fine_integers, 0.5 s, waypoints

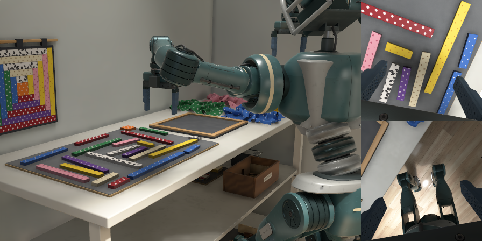R 349 -47 312, 0 0 -100, 0 -100 0, 110. L 218 486 142, 0 0 -100, -73 -69 0, 99. Base. Camera -1129 782 419, 94 -26 -22, -26 -97 1
34947,-4686,31180,-31413,12,4,11000,21812,48625,14181,-28840,12445,-61,9858,0,0,0

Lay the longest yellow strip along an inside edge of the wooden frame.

34938,-4692,31182,-31411,12,1,11000,19173,44601,12130,-28226,13717,-55,3158,-20,-23,2
